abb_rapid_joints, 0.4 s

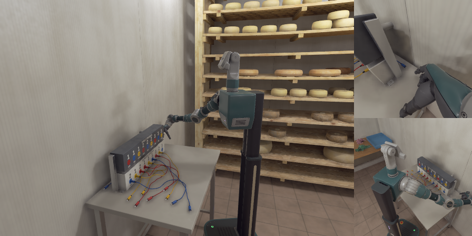R joints 31 46 14 30 -101 85 140, 489 -506 60, -10 66 -74, 100 5 -8, 71, tips 15 -12 123, 15 105 123, 6 43 74, -10 40 66, -21 39 60. Torso joints 773. Base. Camera 479 1238 733, -6 -96 -27, -100 7 -2
MoveAbsJ [30.6,46.4,14.2,30.3,-100.9,85.4,139.6], vmax, fine, tool0;
g_MoveTo 71.5;
Set_thumb [15.0,-12.1,123.0];
Set_index [14.8,105.3,123.5];
Set_middle [6.4,43.5,73.9];
Set_ring [-10.0,39.8,66.2];
Set_little [-21.0,39.4,60.3];
Set_torso [772.6];
Set_base [0.0,0.0,0.0];

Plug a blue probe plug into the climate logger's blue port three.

MoveAbsJ [28.4,42.1,12.8,38.2,-101.4,81.3,146.5], vmax, fine, tool0;
g_MoveTo 71.2;
Set_thumb [15.0,-12.0,123.1];
Set_index [14.9,105.5,123.4];
Set_middle [6.4,43.7,73.6];
Set_ring [-10.0,40.4,65.5];
Set_little [-21.5,39.4,60.6];
Set_base [0.0,0.1,0.0];
